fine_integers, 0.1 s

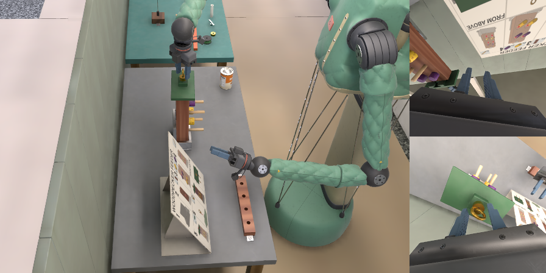R 788 115 385, -1 0 -100, -65 76 0, 42. L 673 371 192, 93 -18 33, -1 87 50, 27. Camera 856 1574 1527, -8 -69 -72, -100 8 4
78754,11503,38478,10914,-29384,-31,4244,67256,37125,19230,4528,11566,3164,2743

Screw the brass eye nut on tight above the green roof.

78741,11533,38513,15948,-26977,-18,2448,67263,37122,19223,4525,11565,3155,2743
